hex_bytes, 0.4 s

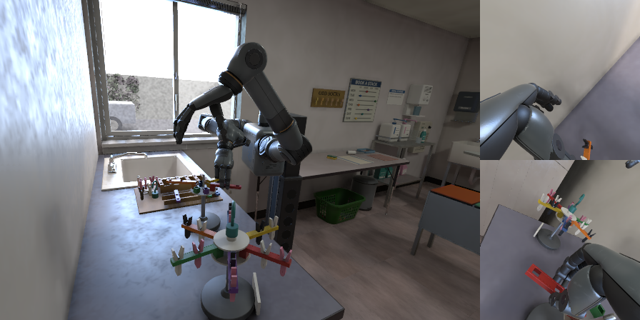R -33 349 849, 1 100 -7, -8 -7 -99, 12, tips 17 32 123, 25 61 125, 6 61 124, -14 43 56. L -88 121 601, 0 100 0, 97 0 25, 96, tips 17 13 122, 29 -106 123, 6 -107 125, -18 -107 121. Base. Camera 535, 2 28 96, 100 -6 0

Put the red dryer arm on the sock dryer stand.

800800800800800800E5D7DF6B987680D8B383F8008A484B800800800800800800800800800000800800800800800800800800800800800800800800800
